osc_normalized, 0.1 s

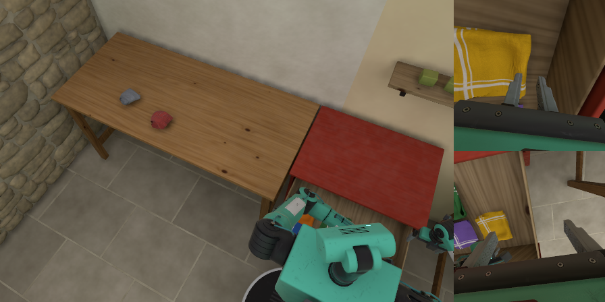R 453 -345 914, -1 0 -100, 1 -100 0, 108. L 293 -173 700, -27 0 -96, -96 0 27, 24. Base. Camera -273 174 2385, 44 27 -85, 47 -88 -4

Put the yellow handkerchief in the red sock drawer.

[0.000, 0.000, 0.000, 0.000, 0.000, 0.000, -0.96, 0.036, 0.007, 0.045, 0.000, -0.057, -0.001, 0.34, 0.000, 0.000, 0.000]
